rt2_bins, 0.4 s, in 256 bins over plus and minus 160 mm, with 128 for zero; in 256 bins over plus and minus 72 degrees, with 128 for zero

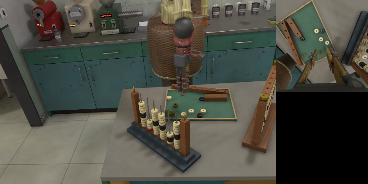R 573 5 160, -1 0 -100, 86 -51 0, 35. Base. Camera 1549 -78 781, -83 -12 -54, -6 99 -12

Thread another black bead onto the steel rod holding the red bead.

0 87 172 85 127 128 137 188 128 128 128
